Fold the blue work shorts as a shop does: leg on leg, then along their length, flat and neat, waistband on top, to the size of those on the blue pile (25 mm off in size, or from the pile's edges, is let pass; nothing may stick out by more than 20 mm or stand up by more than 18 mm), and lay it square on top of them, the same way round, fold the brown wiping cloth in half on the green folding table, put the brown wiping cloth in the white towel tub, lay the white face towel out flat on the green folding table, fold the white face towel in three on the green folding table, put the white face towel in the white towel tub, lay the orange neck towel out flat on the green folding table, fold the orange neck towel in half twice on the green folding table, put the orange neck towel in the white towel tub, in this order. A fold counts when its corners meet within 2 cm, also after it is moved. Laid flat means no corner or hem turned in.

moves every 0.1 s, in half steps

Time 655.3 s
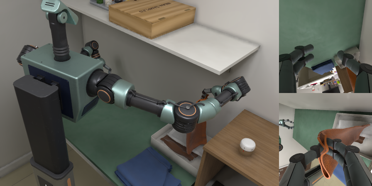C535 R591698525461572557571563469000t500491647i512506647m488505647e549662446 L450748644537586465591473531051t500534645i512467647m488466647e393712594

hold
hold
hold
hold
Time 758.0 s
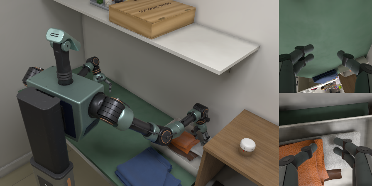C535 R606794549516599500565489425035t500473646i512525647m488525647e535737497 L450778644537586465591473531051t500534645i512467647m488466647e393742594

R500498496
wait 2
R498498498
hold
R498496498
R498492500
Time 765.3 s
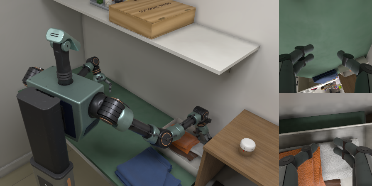C535 R610796549524597507565490425034t500474645i512525647m488525647e535738494 L450778644537586465591473531051t500534645i512467647m488466647e393742594

R498504498
R498502498
R498500498
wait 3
R498496498
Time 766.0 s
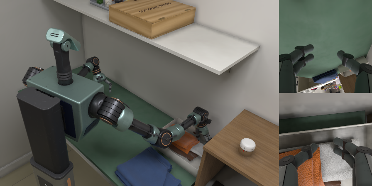C535 R611796549524597507565490425034t500474645i512525647m488525647e535738494 L450778644537586465591473531051t500534645i512467647m488466647e393742594

R498492498
R498488498
R498484498
R498482498
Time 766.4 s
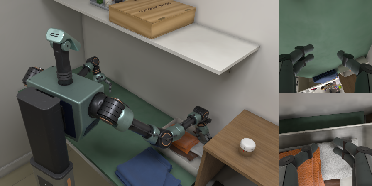C535 R611795549524597507565490425034t500474645i512525647m488525647e535738493 L450778644537586465591473531051t500534645i512467647m488466647e393742594

R498480498
R494480498
R490476496
R484474494
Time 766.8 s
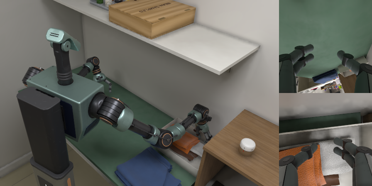C535 R610791549524597507565490425034t500474645i512525647m488525647e536738492 L450778644537586465591473531051t500534645i512467647m488466647e393742594

R480474494
R484482496
hold
hold
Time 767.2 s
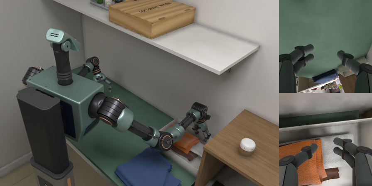C535 R607787548524597507565490425034t500474645i512525647m488525647e535739489 L450778644537586465591473531051t500534645i512467647m488466647e393742594

hold
R496496496500500502500
R494494494502498504500
R492490492502498506500
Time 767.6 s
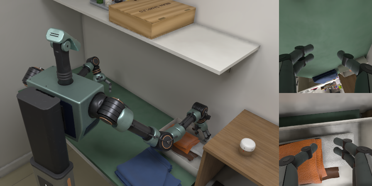C535 R607787548522597508566491425034t500474645i512525647m488525647e536738488 L450778644537586465591473531051t500534645i512467647m488466647e393742594

R488490490504498510500
R486490490504498512500
R486490486504498514500
R486490486504498514500
